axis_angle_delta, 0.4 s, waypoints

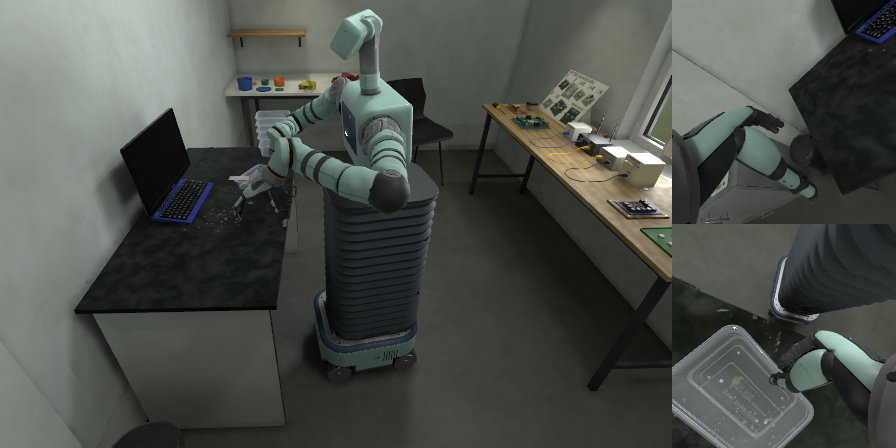R 368 -196 150, 62 -40 -68, -55 40 -74, 3, tips 13 32 105, 17 48 105, 3 48 105. L 420 301 303, 0 -1 -100, -100 0 0, 81, tips 13 10 103, 18 -89 104, 3 -90 105. Base. Camera 388 1199 881, -17 -80 -57, -98 20 0

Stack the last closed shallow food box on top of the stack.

right position: 0.9 -9.1 3.8; rotation: -0.05 0.02 -1.00 11.3; gripper: 0.0; thumb: 0.0 1.3 -0.5; index: 0.0 -0.8 -0.3; middle: 0.0 -0.5 -0.2
left position: 0.0 0.0 0.0; rotation: 0.91 -0.16 0.39 0.4; thumb: 0.0 0.0 0.0; index: 0.0 0.0 0.0; middle: 0.0 0.0 0.0
base: 0.0 0.0 0.0
